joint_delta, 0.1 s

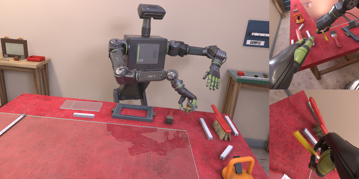R joints 68 6 -66 71 47 -60 -15, 610 78 61, 38 -15 -91, 39 92 1, 3, tips 18 33 106, 19 58 107, 6 45 63, -10 43 56, -22 41 51. L joints 62 82 -56 115 104 -56 17, 421 277 152, -15 -40 -90, -94 34 1, 29, tips 55 -104 75, 27 -143 97, 5 -153 102, -18 -145 97, -40 -124 84. Torso joints 350. Base. Camera 1598 -547 593, -89 28 -35, 28 96 7

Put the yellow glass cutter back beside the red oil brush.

R499503501501502502498497t500509496i502489493m500500500r500499500l500500500 L502497500501495496505500t500500500i500499500r500500500l500500500 B500504504
